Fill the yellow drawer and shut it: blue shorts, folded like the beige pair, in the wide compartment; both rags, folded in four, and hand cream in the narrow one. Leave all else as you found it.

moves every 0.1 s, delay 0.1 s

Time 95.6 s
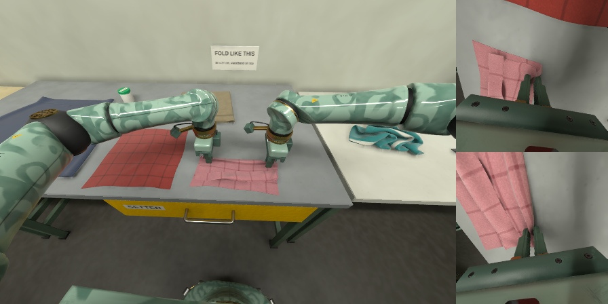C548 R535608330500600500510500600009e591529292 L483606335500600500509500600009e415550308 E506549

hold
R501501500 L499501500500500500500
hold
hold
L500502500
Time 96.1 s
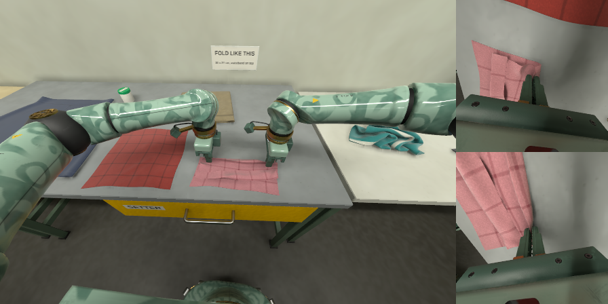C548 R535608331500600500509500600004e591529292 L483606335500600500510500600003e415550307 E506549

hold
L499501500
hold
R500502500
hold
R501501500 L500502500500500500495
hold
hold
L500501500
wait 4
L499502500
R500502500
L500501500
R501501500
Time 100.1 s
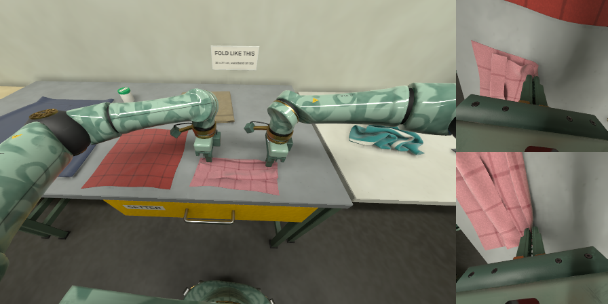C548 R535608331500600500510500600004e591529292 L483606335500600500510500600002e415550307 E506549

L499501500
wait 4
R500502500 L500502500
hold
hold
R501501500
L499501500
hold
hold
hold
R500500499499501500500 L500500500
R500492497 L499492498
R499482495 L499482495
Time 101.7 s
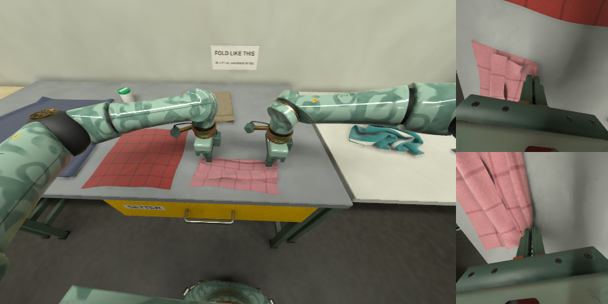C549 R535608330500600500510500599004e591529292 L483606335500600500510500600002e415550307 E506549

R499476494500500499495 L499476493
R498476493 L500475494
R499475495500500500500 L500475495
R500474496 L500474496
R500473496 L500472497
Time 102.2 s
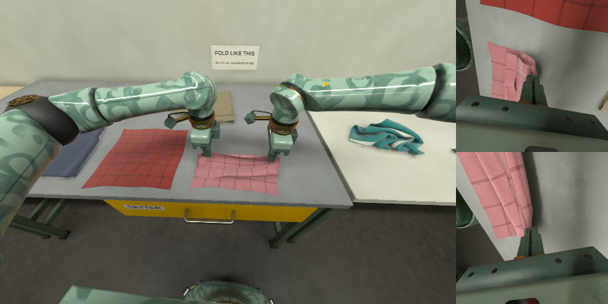C549 R534597328500600500510500599002e593522290 L482595333500600500510500600002e414542308 E506549

R499473496 L500472497
R499473496 L500473497
R500472496 L500473497
R500472497 L500472497
R500475497 L500474497
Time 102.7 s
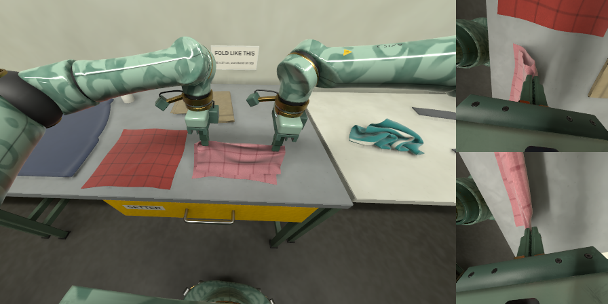C549 R534582326500600500511500599002e594514287 L482580331500600500510500600002e413532308 E506549

R500485497 L500484498
R500495499
hold
hold
L500499499
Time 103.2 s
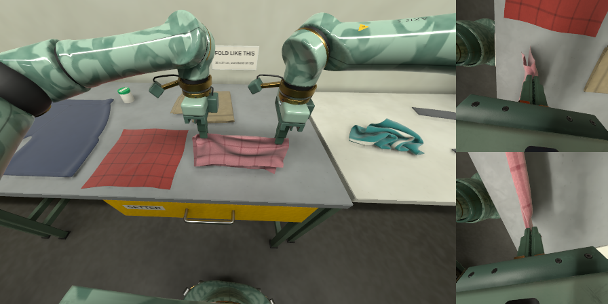C549 R534575326500600500511500599002e593510286 L482573330500600500510500600002e414527307 E506549

hold
hold
hold
hold
R500499499
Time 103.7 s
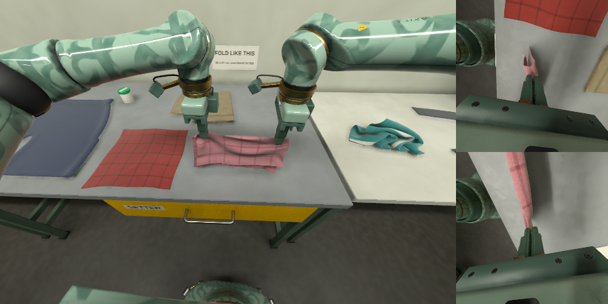C549 R534575326500600500511500599002e593510286 L482573330500600500510500600002e414527307 E506549

hold
hold
hold
hold
hold
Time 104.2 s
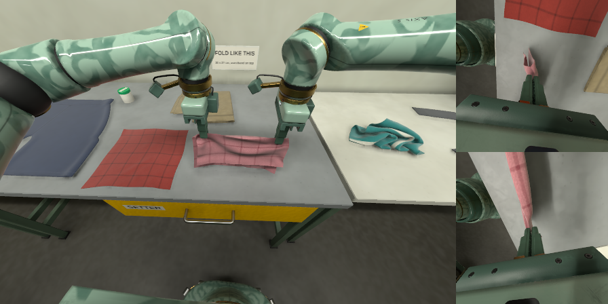C549 R534575326500600500511500599002e593510286 L482573330500600500510500600002e414527307 E506549

hold
hold
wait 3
R501502509499499500500 L501503509498500500500
R501505519497498500500 L501506519497500500500
R502508523497499501500 L501509523496500501500
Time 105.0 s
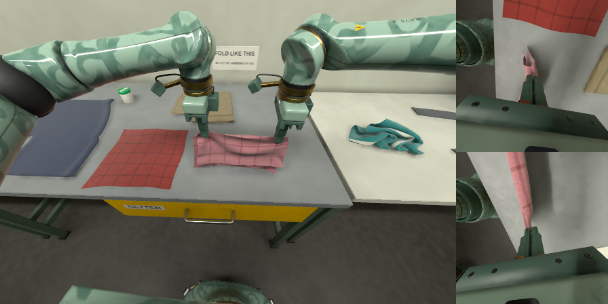C548 R535576329500600498509502600002e593511287 L482574333500600498510502600002e415527308 E506549

R502510523497500501500 L501510522497500501500
R502511521497500500500 L502511520497500500500
R501513520497500500500 L502513519497500500500
R501515519497500500500 L501516519497500500500
R502517518497500500500 L501517518497500500500
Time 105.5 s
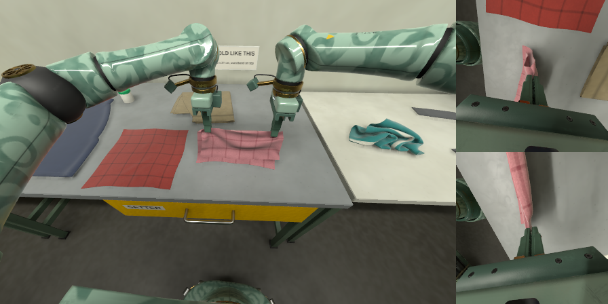C549 R535582340499600491509509599002e585516292 L483580345499600491510509599002e423532310 E506549

R502518517498500501500 L502518517497500501500
R502519516497500501500 L501520515498500501500
R502521514497500500500 L501522513497500500500
R500522512497500500500 L501522512497500500500
R500522510497500500500 L500523510497500501500
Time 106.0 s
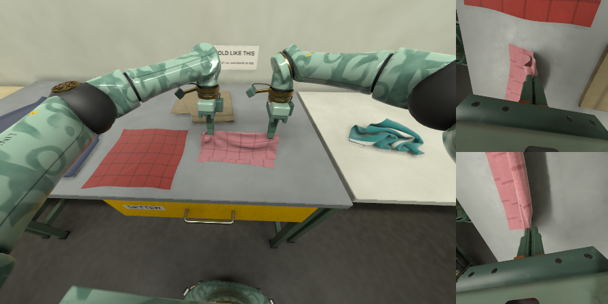C549 R536593349498599484509516598002e576524297 L484591354499599484510516598002e432539311 E506549

R501523509497500500500 L500524508497500501500
R501524507497500500500 L501524506497500500500
R500522505497500500513 L501523505498500500513
R500514506 L500514505499500500500
R501505507500500500517 L500504506500500501523
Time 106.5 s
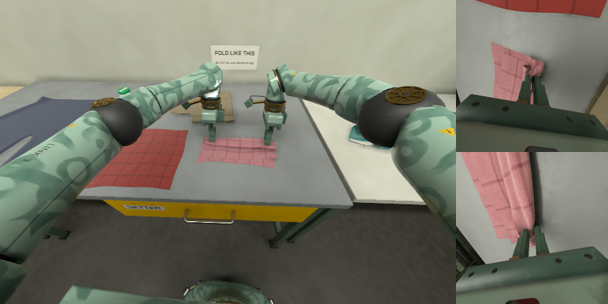C549 R537605353498597478509522597015e565536299 L485603358498598478510522597015e443547311 E506549

R501499507502500500500 L500499507502500500500
R500498507504500500500 L501498508504500500500
R501497509506500499500 L501498509506500500500
R501496509507500499500 L501496508507500499500
R501494508508500499500 L501493508508500499500
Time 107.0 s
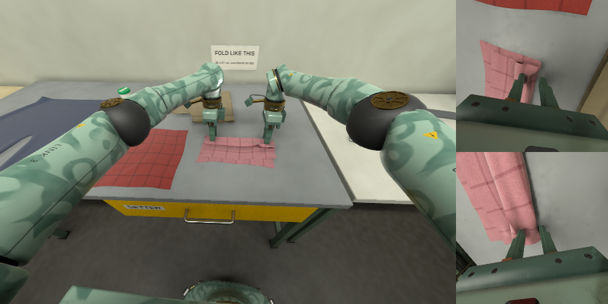C549 R537605358499599484509516598030e561538300 L485603363498599484510516598030e447547311 E506549

R500489506508500499500 L500488507508500499500
R501477503509500500500 L500477504509500499500
R500467500509501500500 L500468501509499499500
R500468495506507499500 L500470493506493500500
R499475490502512499500 L500477485502487500500
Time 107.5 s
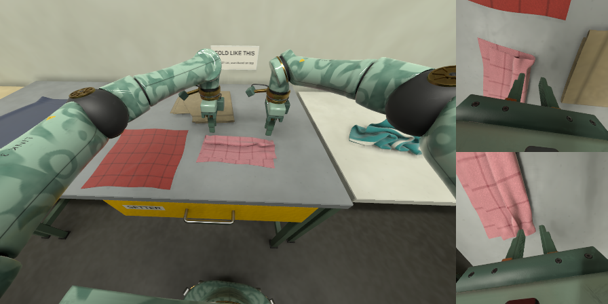C549 R538594360500600500511500599030e571528298 L485592365500600500508500600030e437542312 E506549

R499479489500515500500 L499481482500485500500
R499478488499515501500 L498481481499485500500
R499478487499515500500 L498480480499485500500
R499480488499514500500 L499482481499486500500
R499488493500509500500 L499489488499491500500
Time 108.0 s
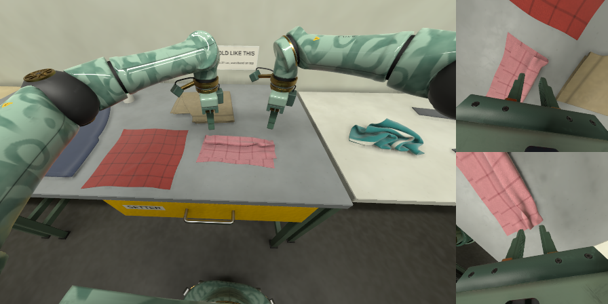C549 R537583354500600500538500593030e577519295 L484582355500600501480499598030e427534311 E506549

R500495498500503500500
hold
hold
R499512491500494500497 L500510492500506500497
R498525483500487500495 L499521486500513500495
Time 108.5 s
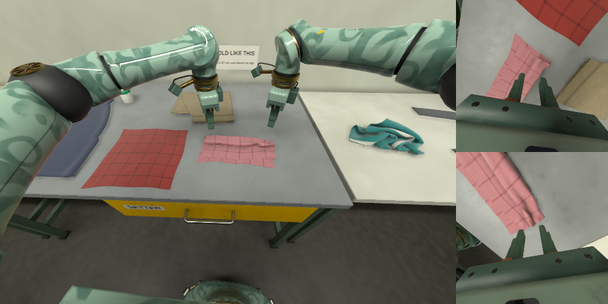C549 R537581353500600500542500591030e578517294 L484581353500600500476500597029e425532310 E506549

R498531481500485500500 L498526484500515500500
R498530482500485500497 L498526484500515500497
R497530481500485500500 L498526484500515500500
R497529482500486500500 L499525484500515500500
R499526489500492500500 L499525490500509500500
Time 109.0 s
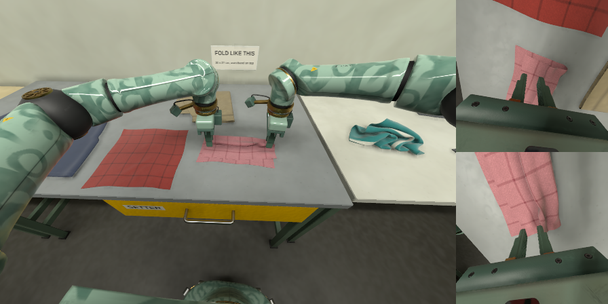C549 R535598343500600500514500599022e584523294 L483596344500600500504500600022e420541310 E506549

R500522496500497500500 L499524496
R500517499 L500519499
R500512500 L500512499
R500505500 L500505499
hold
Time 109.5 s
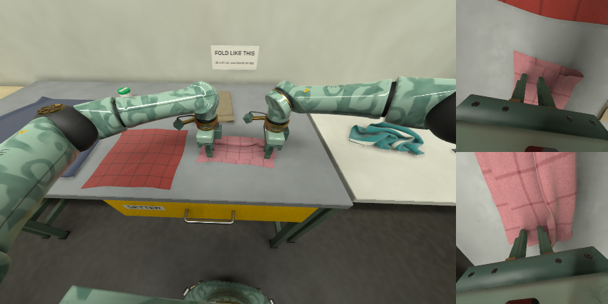C549 R535608341500600500509500600022e585529294 L483606343500600500510500600022e419549309 E506549

L500499500
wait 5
L500499499
hold
hold
hold
R500500499
R500501499 L500500500
L500501500
R500501500 L500502499
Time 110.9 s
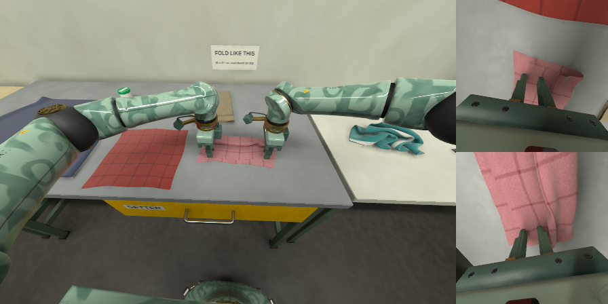C549 R535608341500600500509500600022e585530295 L483606343500600500509500600022e419549309 E506549

R500502500
R500501499 L500502499
hold
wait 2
R500501500500500500493 L500501500499500500492
hold
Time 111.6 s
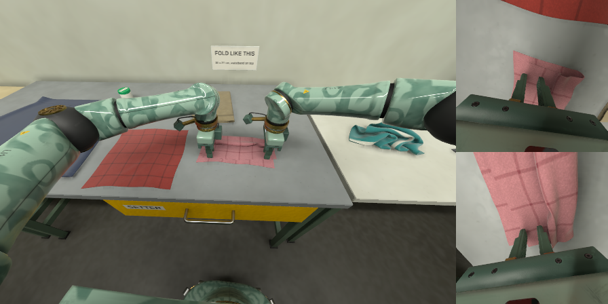C549 R535608341500600500509500600022e585530295 L483606343500600500509500600022e419549309 E506549

hold
R500501499500500500497
hold
hold
R500501500500500500496 L500501499500500500494
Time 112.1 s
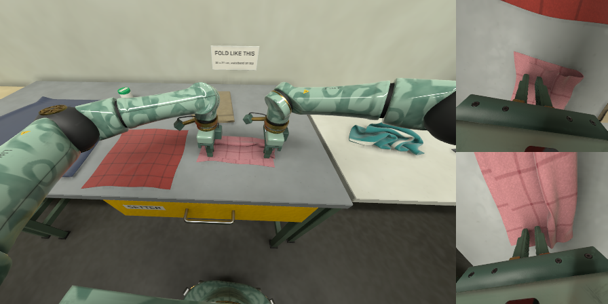C549 R535608341500600500509500600013e585530295 L483606343500600499509501600014e419549309 E506549

hold
hold
hold
R500502500500500500495 L500501500500500500495
hold
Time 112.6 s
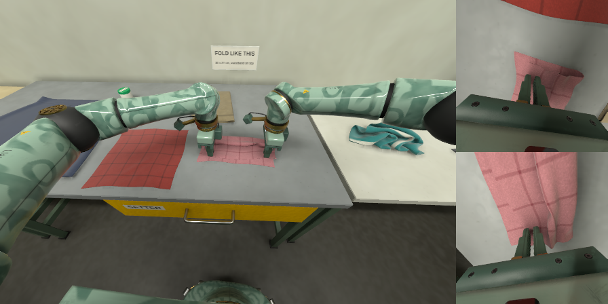C548 R535608341500600500509500600000e585530295 L483606343500600499509501600000e419549309 E506549

hold
R500501500 L500502500
hold
hold
L500501500
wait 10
L499502500
hold
R500502500 L500501500
hold
hold
R500501500
L500502500
hold
hold
L499501500
hold
hold
L500502500
hold
L500501500
hold
hold
R500502499
hold
R500501500
L500502500
hold
hold
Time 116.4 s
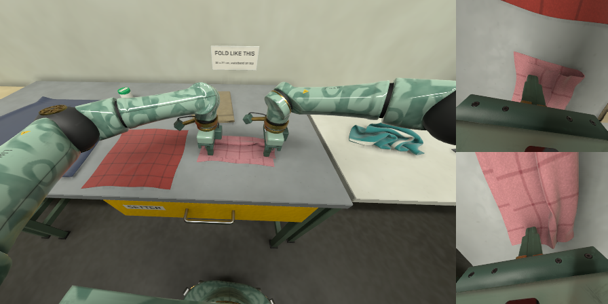C548 R535608341500600500510500600000e585530295 L483606343500600499509501600000e419549309 E506549

L500501500
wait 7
L500502500
hold
R500502500
L500501500
hold
hold
R500502499500500501500 L500501500501500499500
R500501499
R500498500 L500497500
R500495500 L500494500
R500495499 L500495500
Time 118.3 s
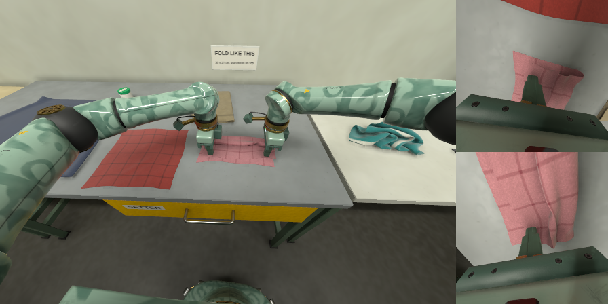C549 R535608341500600500510500600000e585530294 L483605343500600500509500600000e419549308 E506549

R500497499 L500497499
hold
hold
R500499503499500500508 L500500505500501500508
R501499507500500500538 L500500509500501500538
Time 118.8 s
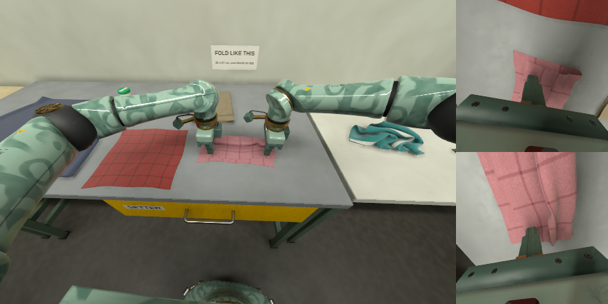C549 R535607341500600500509500600000e586529294 L483604343500600500510500600000e419548309 E506549

L500500506
R500500502
hold
hold
L500500500
R500500499
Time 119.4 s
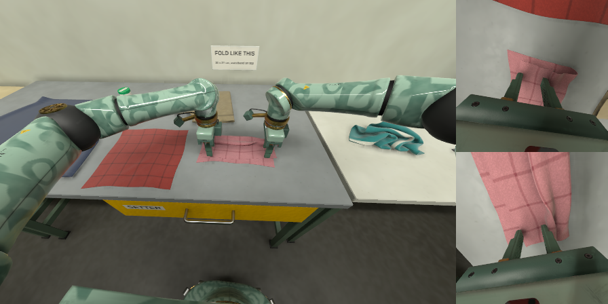C549 R535607344500600500509500600038e584530295 L483605345500600500510500599038e420548309 E506549

R500502499 L500503499
R500505499 L500505499
L500504500
hold
hold
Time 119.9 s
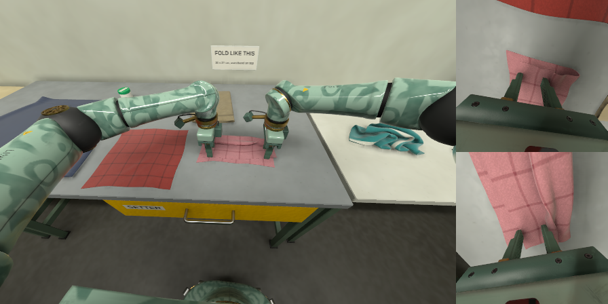C549 R535608343500600500510500600038e584530295 L483606346501600500510500599038e420549309 E506549

R500500500
hold
R500501500 L500501499
L500502500
R500502500
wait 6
R500502500500500500490 L500502500500500501490
R500502500500500500490 L500503500500500501490
R500502500500500500490 L500502500500500500490
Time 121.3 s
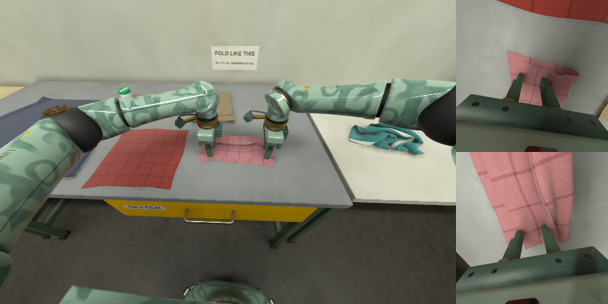C548 R535608344500600500510500600028e584531295 L483606346500600500510500599028e421549309 E506549

R500502500500500500490 L500502499500500500490
R500502500500500500490 L500502500500500500490
R501502500500500500491 L500502500500500500491
R500502500500500500491 L500502500500500500493
R500502500500500500493 L500502499500500500495
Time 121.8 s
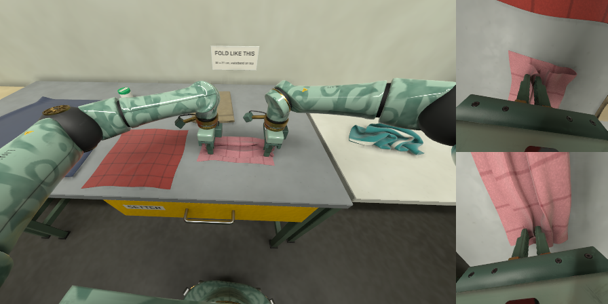C548 R535608344500600500509500600010e584531295 L483606346500600501510500599006e421549309 E506549

R500502500500500500495
L500503500
hold
L500502500
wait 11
R500503499
hold
R500502499 L500503500
hold
hold
L500502500
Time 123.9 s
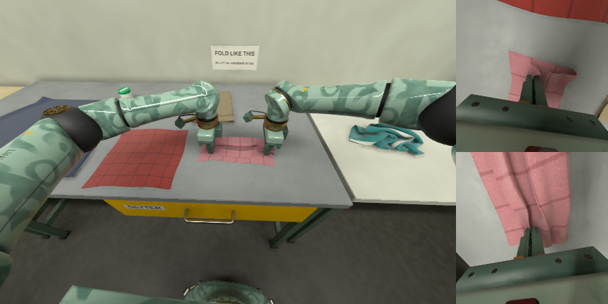C548 R535608344500600500509500600003e584531295 L483606346500600501510499599003e421549309 E506549

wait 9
R500503499
hold
L500503500
hold
R500502500
L500502500
hold
R500503499
hold
R501502499
hold
hold
hold
R500503500
L500503500
hold
hold
L500503500499500500500
R500501499499501500500 L499501500499499499500
R495495499 L495495502
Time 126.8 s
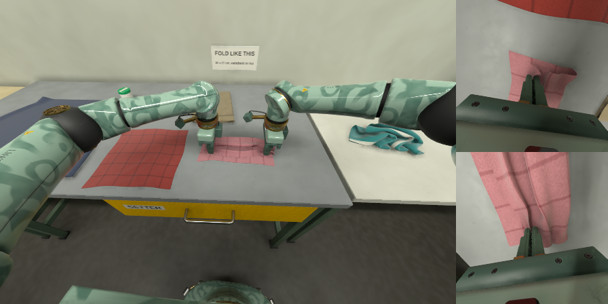C548 R535608344500600500509500600003e584531295 L483606346500600500510500599003e421549309 E506549

R491488499 L492488504
R493483501 L494483505
R498482504 L498482506
R501482507 L501482507
R501483507 L501482507
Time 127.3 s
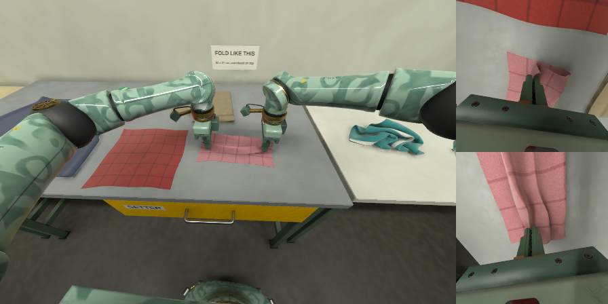C549 R533602344500600499510501599003e582527295 L481600348501600500509500600003e419546309 E506549

R501482508 L501482508
R501481510 L501481510
R501481510 L501481511
R501483509 L501483509
R500494500 L500494500
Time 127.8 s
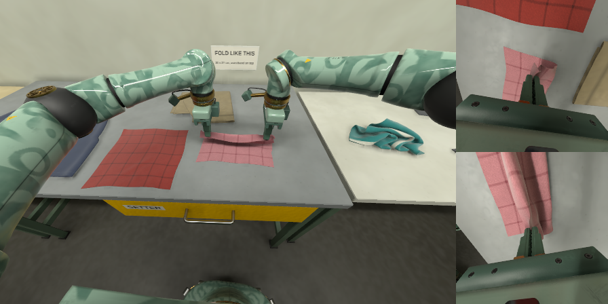C549 R533592349500600499510501599003e579523295 L482590353501600500509500600003e423540310 E506549

R499506490 L499505490
R499512488 L499512487
R499512490 L499513489
R500513491 L499513491
R499513491 L499512492
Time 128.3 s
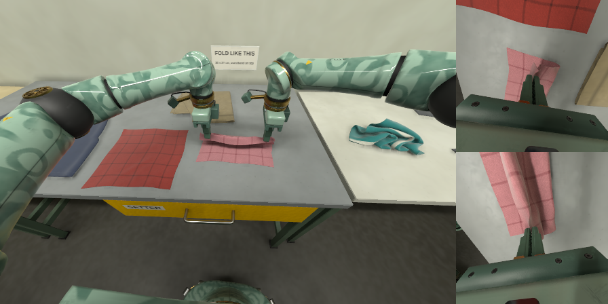C549 R533594346500600499510501599003e581523295 L481592350500600500509500600003e420541310 E506549

R499513492 L499513493
R500513494 L500514493
R500514495 L500514495
R500514496 L500514495
R500514497 L499514496
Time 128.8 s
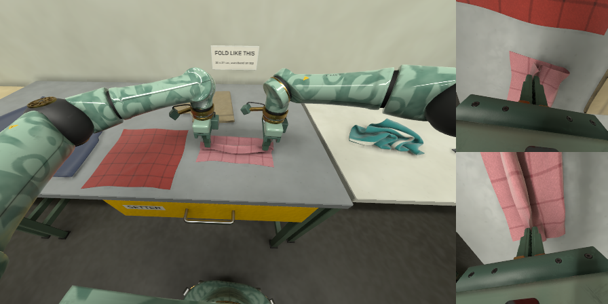C549 R533602343500600499510501599003e583527295 L481600346500600500509500600003e418546309 E506549

R500514498 L499514498
R500511499 L500511500
R500508500 L500507500
L500503499
hold
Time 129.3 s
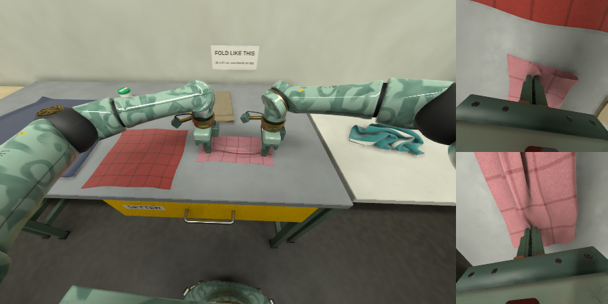C549 R533608342500600499510501599003e583531296 L481606346501600500509500600003e418549308 E506549

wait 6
L500503500
hold
L500502499
hold
hold
R500502499500500500507 L500502499500500500508
R499502498 L500502498
R499502496500500500508 L499502496499500500509
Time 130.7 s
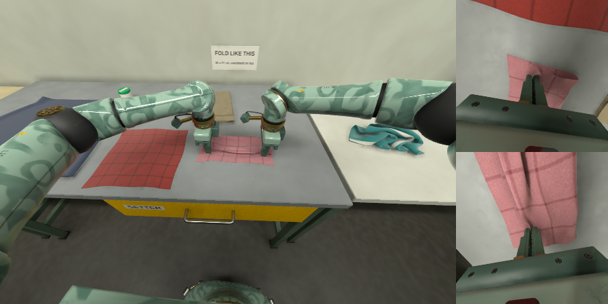C548 R533608342500600499510501599010e583531296 L481606346501600500509500600009e418550309 E506549

R500501495 L499502495
R500501495500500500508 L499502495500500500507
R500502495 L499502495
R499502494499500500508 L499502495500500501508
R499502494 L499502494
